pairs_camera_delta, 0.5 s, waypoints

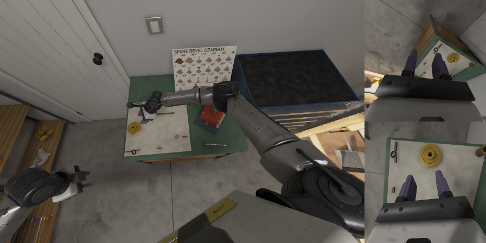R -233 -19 713, -59 49 64, -35 -87 34, 45. L -385 233 477, 0 37 93, -44 -83 34, 36. Base. Head -28 68. Camera 1628, 0 -37 -93

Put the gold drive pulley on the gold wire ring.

R: position x=-94 y=+30 z=+38 rotation rx=-2.3 ry=-2.1 rz=+17.2 | L: position x=+0 y=+0 z=+0 rotation rx=+0.0 ry=+0.0 rz=+0.0 | base forward=+0 left=+0 turn_left=+0.0 | head pan=+0.2 tilt=+0.0
